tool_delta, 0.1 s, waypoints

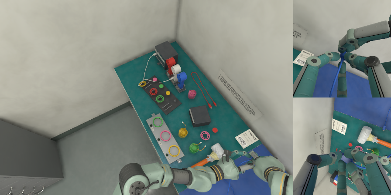R 410 763 89, 25 86 44, -93 34 -12, 10, tips 0 -9 144, 13 6 146, -15 7 146. L 379 774 87, 95 11 31, 21 -92 -33, 12, tips 0 14 146, 12 -7 146, -12 -7 146. Base. Camera 1116, -7 88 46, 100 8 0

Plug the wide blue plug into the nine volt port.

R500500500500501499490t500500501i489500495m511498495 L501500500499500500494t500494501i496502501m499500501 B500499500
